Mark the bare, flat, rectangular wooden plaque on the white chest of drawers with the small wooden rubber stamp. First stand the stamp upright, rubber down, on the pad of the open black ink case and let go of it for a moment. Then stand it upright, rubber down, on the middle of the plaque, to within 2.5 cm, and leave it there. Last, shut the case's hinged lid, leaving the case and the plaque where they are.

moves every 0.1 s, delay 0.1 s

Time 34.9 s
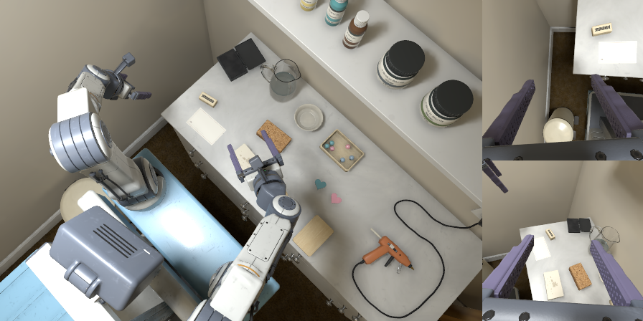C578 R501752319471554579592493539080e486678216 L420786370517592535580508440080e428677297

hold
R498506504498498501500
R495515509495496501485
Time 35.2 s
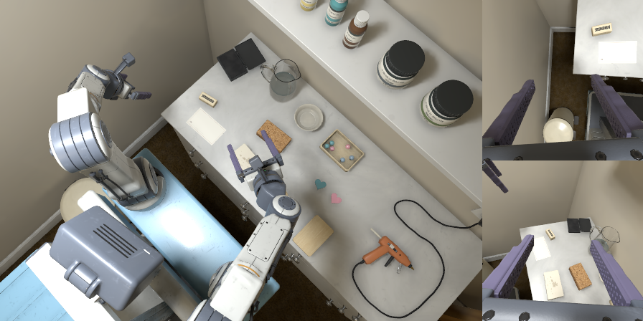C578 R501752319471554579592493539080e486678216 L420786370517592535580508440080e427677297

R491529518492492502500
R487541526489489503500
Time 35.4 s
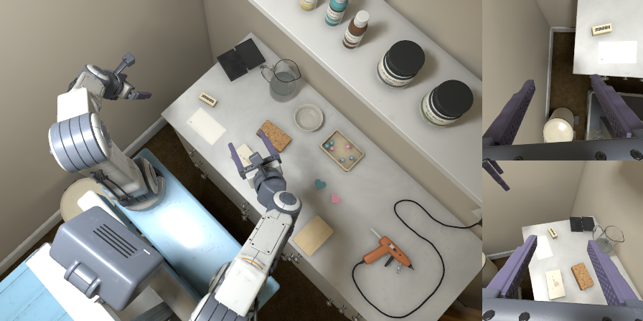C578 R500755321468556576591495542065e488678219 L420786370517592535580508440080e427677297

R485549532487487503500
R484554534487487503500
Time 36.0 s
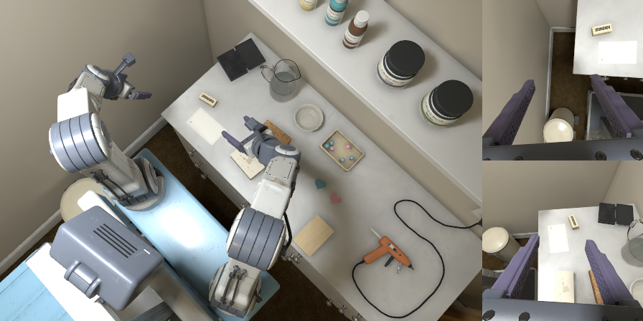C578 R491784340450569552577510562065e506685261 L420786370517592535580508440080e428677297

R485554537496489499500
R485554537498489498500
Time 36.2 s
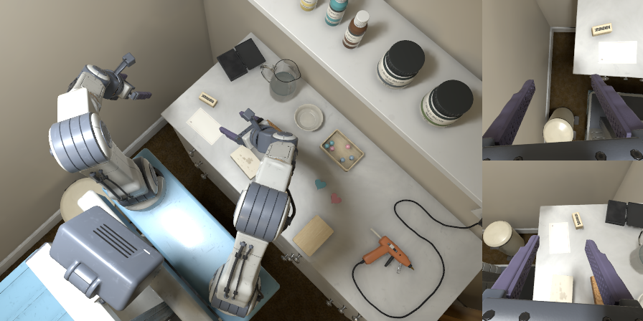C578 R489792345447570547574511566065e508689267 L420786370517592535580508440080e428677297

R485554537499489498500
R486553538500489497500
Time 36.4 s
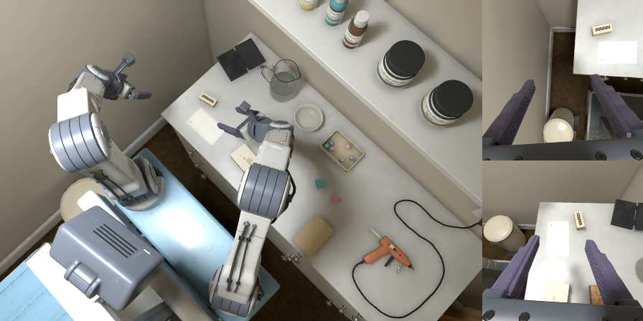C578 R486801351445572543569512571065e509696278 L420786370517592535580508440080e427677297

R486553538502490497500
R485553539503491496500
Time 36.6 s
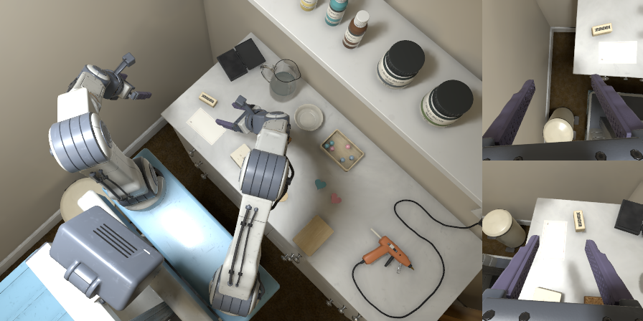C578 R484811358443573538564511576065e509705287 L420786370517592535580508440080e427677297

R486552538505491496500
R486550538506491496500
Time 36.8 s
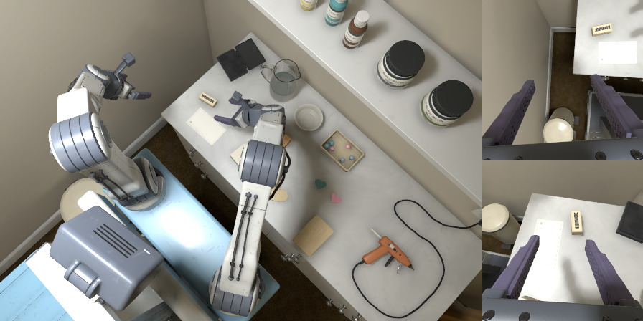C578 R481820364442573536560508580065e509714295 L420786370517592535580508440080e427677297

R489543532506493497500
R492533526505495498500
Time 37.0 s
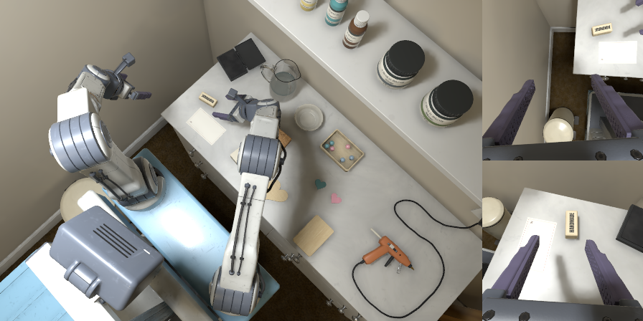C578 R479829371442573535555504583065e508724301 L420786370517592535580508440080e427677297

R495520517504497498500
R498509509
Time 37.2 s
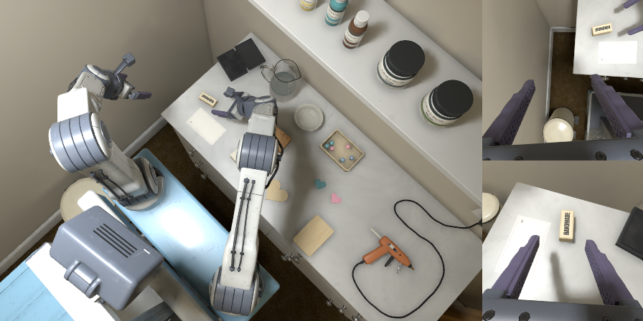C578 R478835375442573535553502585065e507732304 L420786370517592535580508440080e427677297

hold
hold
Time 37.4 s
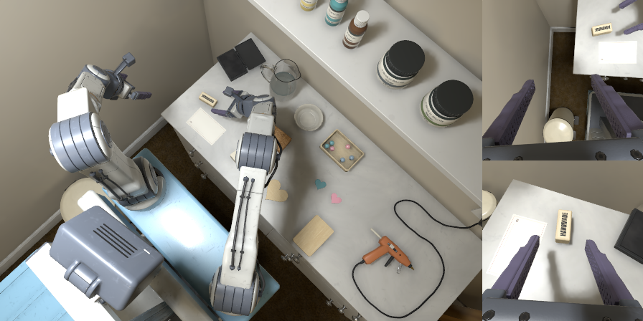C578 R477836376442573535552500585065e506735305 L420786370517592535580508440080e428677297

hold
hold
R499500501500500500497
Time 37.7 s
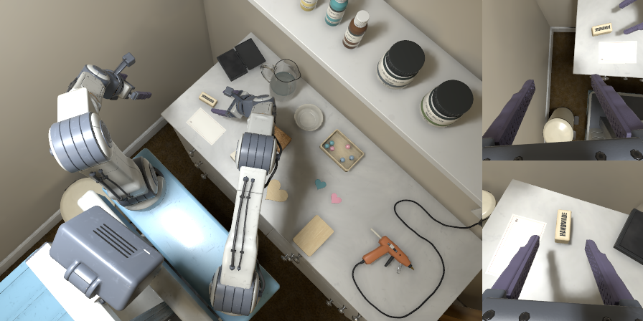C578 R477836376442573536552500585065e506735305 L420786370517592535580508440080e427677297

R495505503
R490511506500501500495
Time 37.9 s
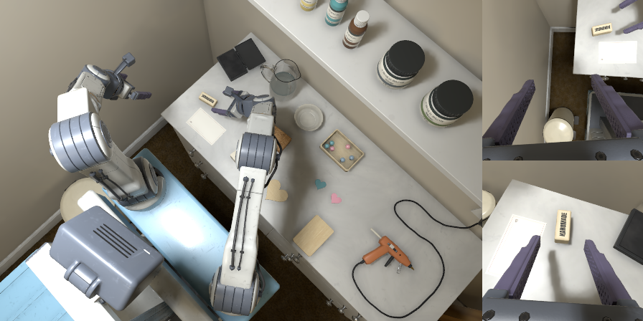C578 R477836377442573536552500585062e506735305 L420786370517592535580508440080e427677297

R484518510
R480522513
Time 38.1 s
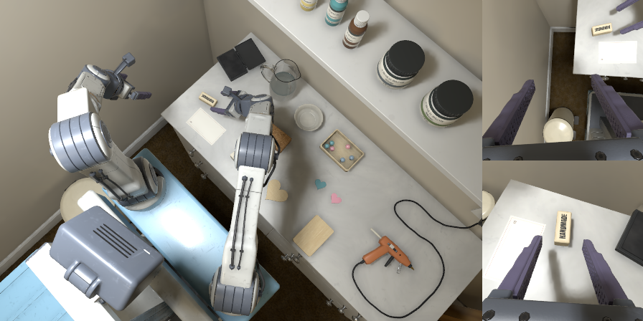C578 R475838378442573536552500585057e505736306 L420786370517592535580508440080e427677297

R479524513
R480523512
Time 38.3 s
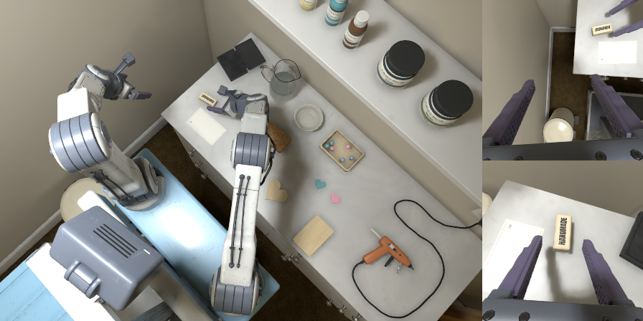C578 R471843380442573536553500585057e503740307 L420786370517592535580508440080e427677297

R484519510
R487515508
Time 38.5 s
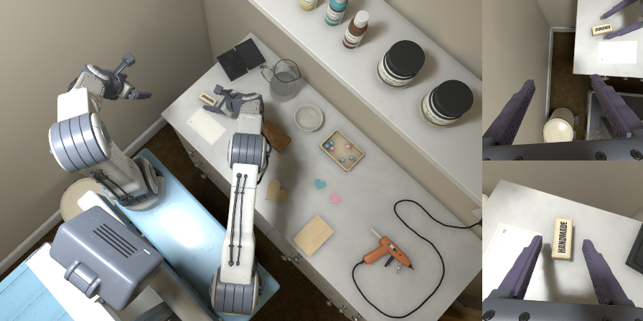C578 R468847382442573536553500585057e501745309 L420786370517592535580508440080e427677297

R493509505
hold
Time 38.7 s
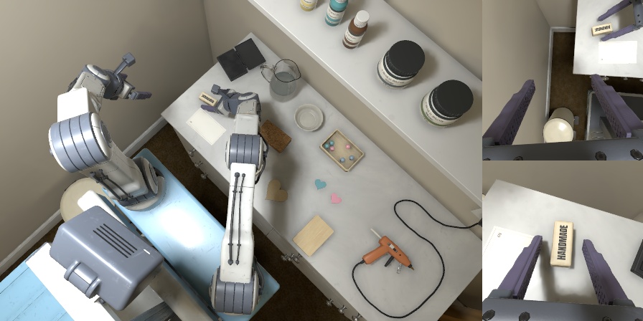C578 R466849384442573536553500585057e500749309 L420786370517592535580508440080e427677297

R499501500
R500500500500500500460
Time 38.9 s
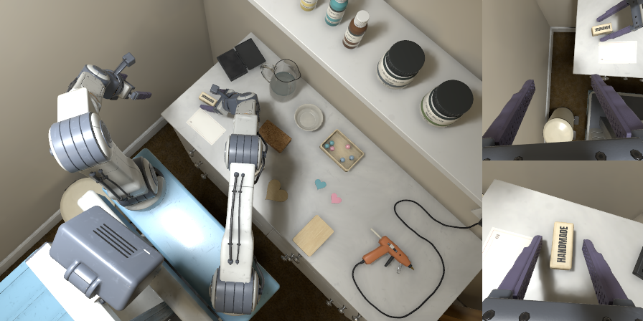C578 R466850384442573536553500585057e499750310 L420786370517592535580508440080e427677297

R500500500500500500460
R500500500500500500460
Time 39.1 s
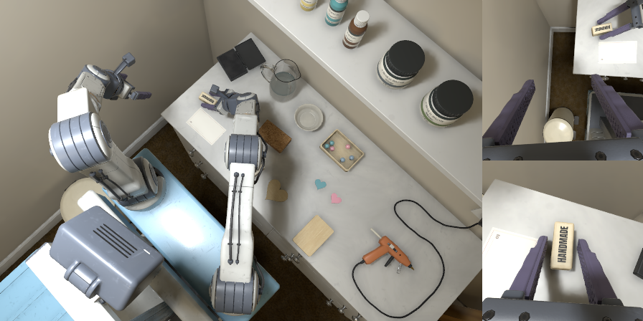C578 R465850384442573536553500585028e499750310 L420786370517592535580508440080e427677297

R500500500500500500490
R500500500500500500490
R500500500500500500490
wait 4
R500490500500502500500
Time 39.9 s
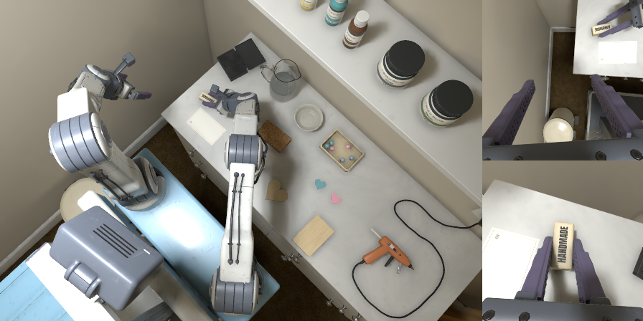C578 R465850384442573536553500585027e499751310 L420786370517592535580508440080e427677297

R501480501500504500500
R503470506500510500500
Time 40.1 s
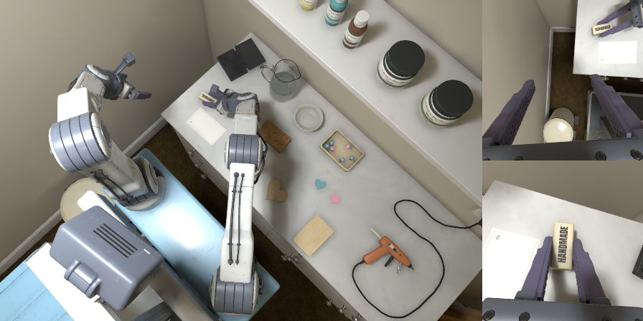C578 R466847384443573537555500584027e499748309 L420786370517592535580508440080e427677297

R506467510500515500500
R510467518500520500500
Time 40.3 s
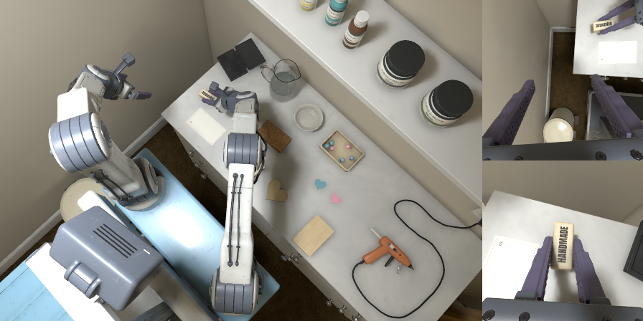C578 R466842386446573542561500579027e498742308 L420786370517592535580508440080e427677297

R514470524500522500500
R518479531500523500500
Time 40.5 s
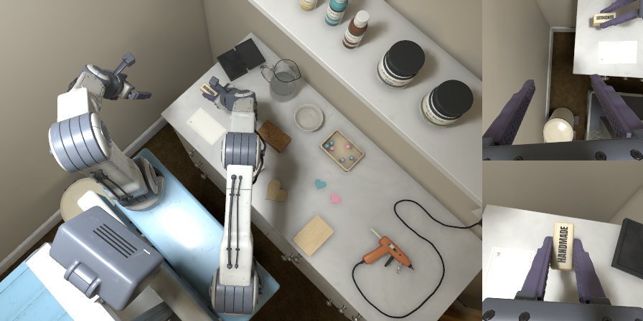C578 R468837388450573547568500573027e498739308 L420786370517592535580508440080e427677297

R521487535500523500500
R522494537500523500500
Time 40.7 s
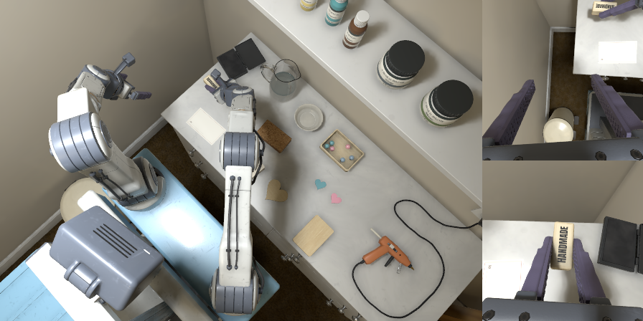C578 R471834394457573553578500563027e497736307 L420786370517592535580508440080e427677297

R523498538500523500500
R523502538500522500500
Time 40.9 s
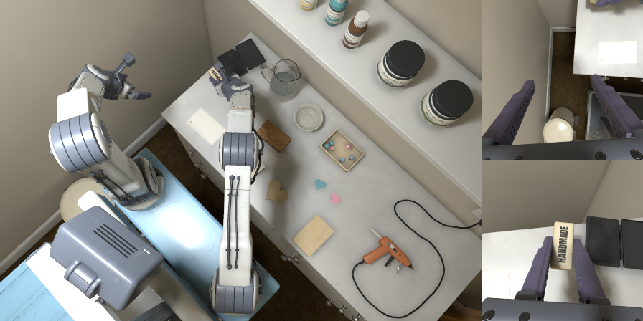C578 R475833400465573558586500551027e496737307 L420786370517592535580508440080e427677297

R522504538501522500500
R520505534501521500500
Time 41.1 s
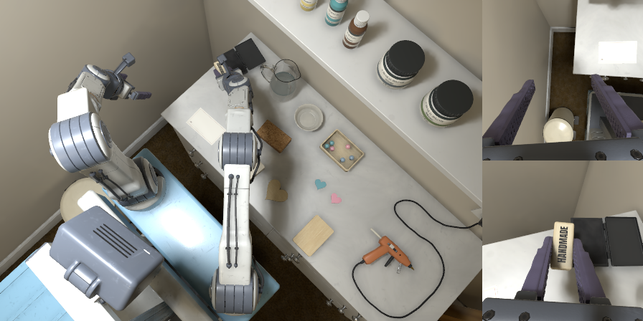C578 R479833406473574562592500540027e496741308 L420786370517592535580508440080e427677297

R518505530501519500500
R515505526501516500500
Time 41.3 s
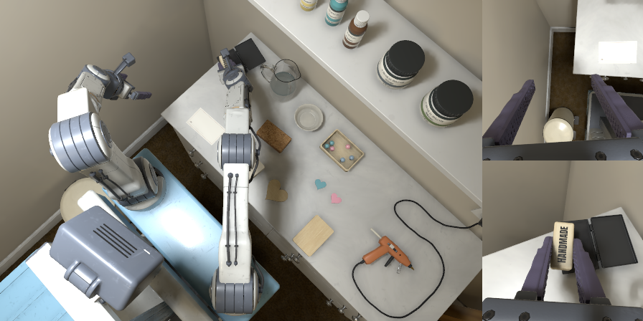C578 R483834412481573565596500528027e495746309 L420786370517592535580508440080e427677297

R513506521500513500500
R510505515500510500500
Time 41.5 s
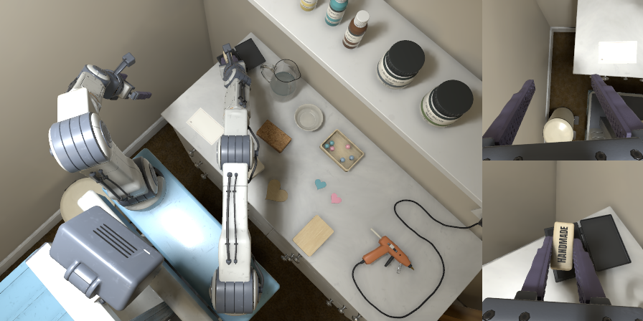C578 R485835417487573567598500519027e494751310 L420786370517592535580508440080e427677297

hold
hold
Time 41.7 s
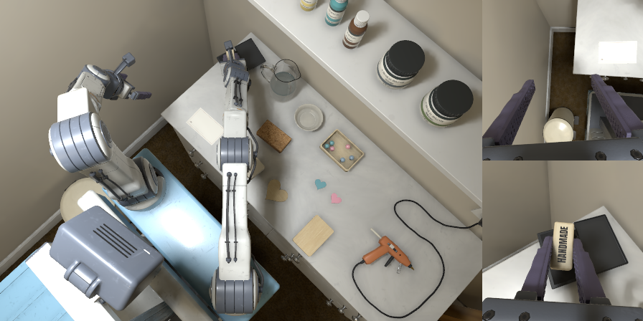C578 R487836419491573567599500514027e494757310 L420786370517592535580508440080e427677297

hold
R500500500
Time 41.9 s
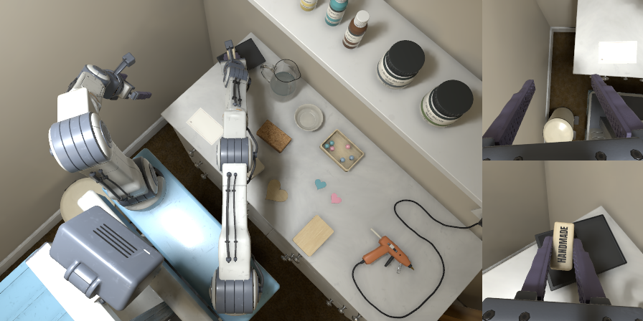C578 R487836419491573567599500513027e493758310 L420786370517592535580508440080e427677297

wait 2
R500506499
R500513499
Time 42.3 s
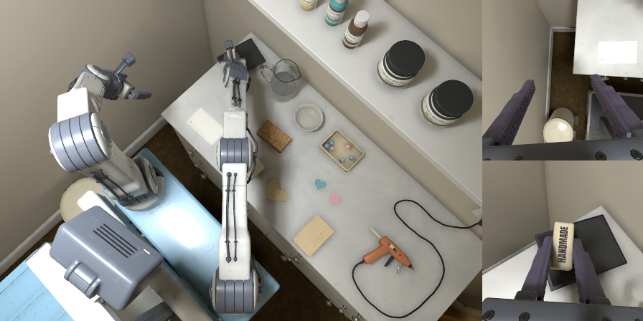C578 R487836420491573568599500513027e493758310 L420786370517592535580508440080e427677297

R500520498
R500522498
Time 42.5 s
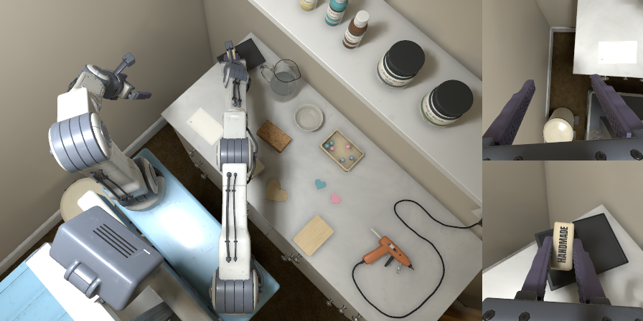C578 R487838419491573567599500513027e493759310 L420786370517592535580508440080e427677297

R500520499
R500517499501500500525
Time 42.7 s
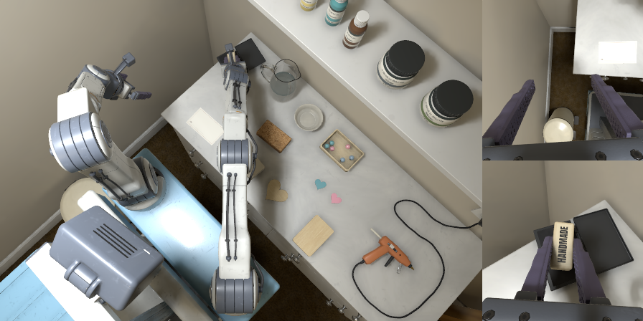C578 R487842419491573567599500513027e493763310 L420786370517592535580508440080e427677297

hold
hold
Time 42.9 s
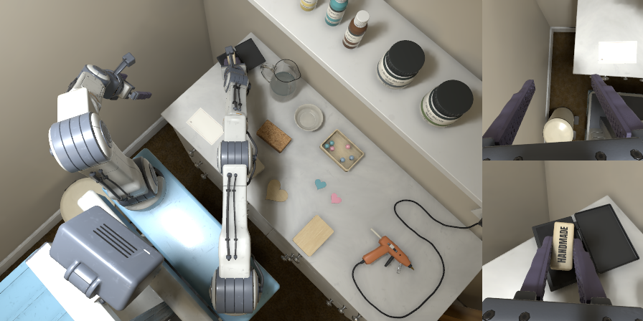C578 R487845419491573568599500513041e493766310 L420786370517592535580508440080e427677297

R500501500
hold
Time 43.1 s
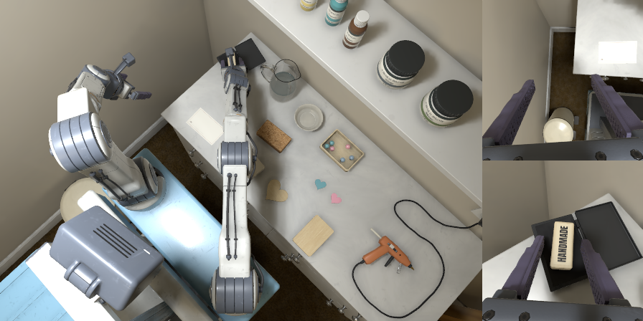C578 R487846419491573568599500512052e493767310 L420786370517592535580508440080e427677297

hold
hold
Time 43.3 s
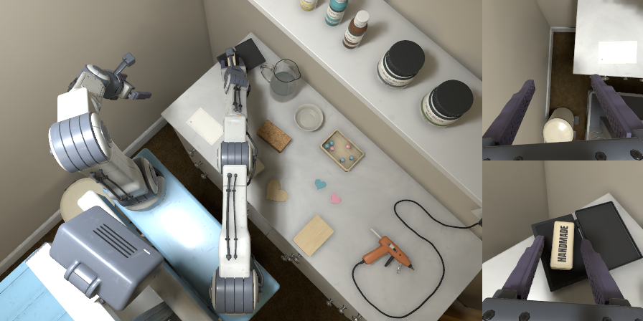C578 R487847419491573568599500513052e493767310 L420786370517592535580508440080e427677297

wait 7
R500499500500500500460
R500499500500500500460
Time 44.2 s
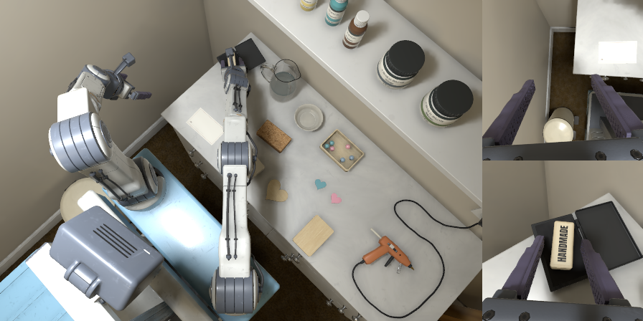C578 R487847419491573568599500513052e493767310 L420786370517592535580508440080e427677297

R500500500500500500460
R500500500500500500490
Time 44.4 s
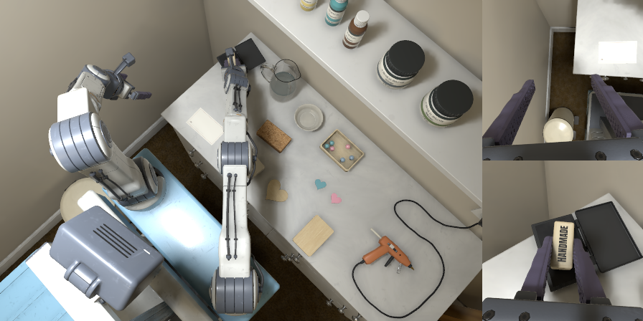C578 R487846419491573568599500513027e493767310 L420786370517592535580508440080e427677297

R500494499499499499490
R500483497498496498490
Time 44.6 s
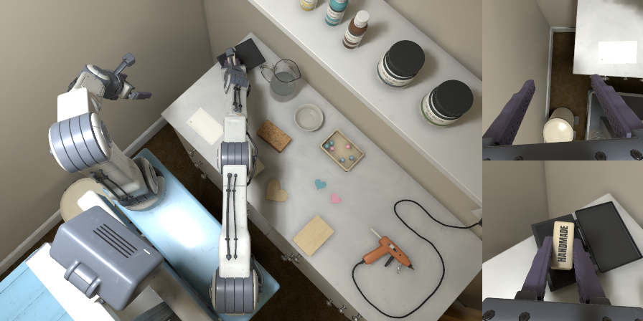C578 R487846419491573568599500513027e493767310 L420786370517592535580508440080e427677297

R504471489496493496500
R511464474493489494500
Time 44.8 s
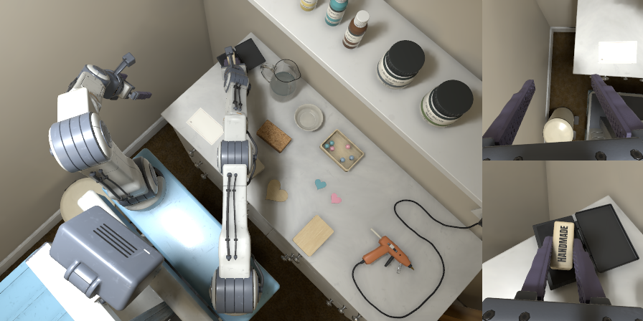C578 R487843418491574567599499515027e493765310 L420786370517592535580508440080e427677297

R518468458489487494500
R522477444486486494500
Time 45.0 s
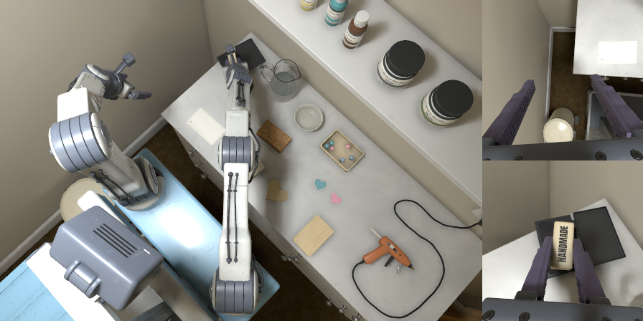C578 R490837414489577563598496522027e495755310 L420786370517592535580508440080e427677297

R525489436485487496500
R526496433486487497500
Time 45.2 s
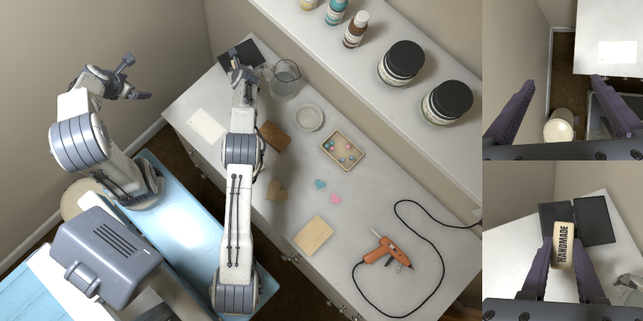C578 R493833404487582556595495530027e498742308 L420786370517592535580508440080e427677297

R527500432488487499500
R527502432489488500500
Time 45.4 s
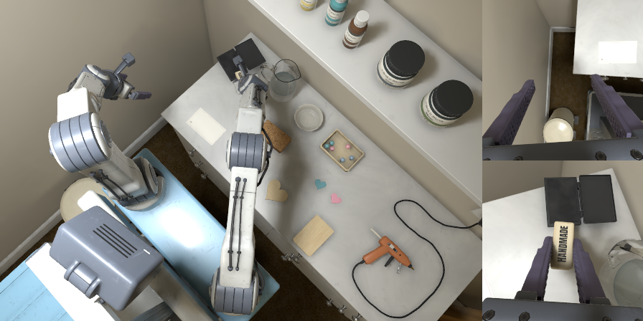C578 R498833392485586548593496537027e501733306 L420786370517592535580508440080e427677297

R527502432490489501500
R527501433491490503500
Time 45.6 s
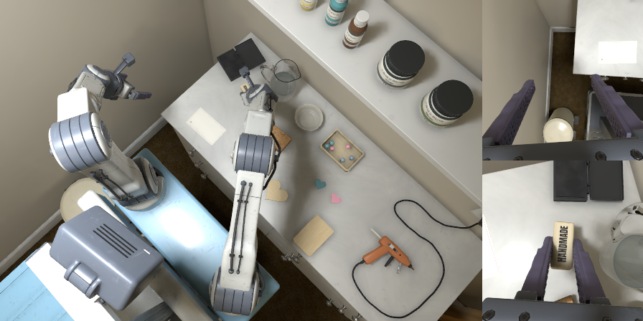C578 R502833381481589542590498544027e505727303 L420786370517592535580508440080e427677297

R527501434493490504500
R527501434495491505500
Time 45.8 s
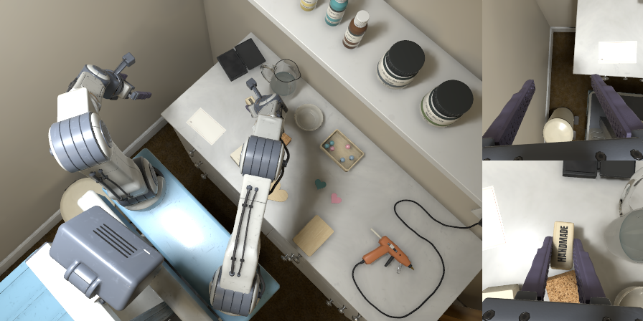C578 R507833369478591536587502549027e509722299 L420786370517592535580508440080e427677297

R527501434496493505500
R527500435497495506500
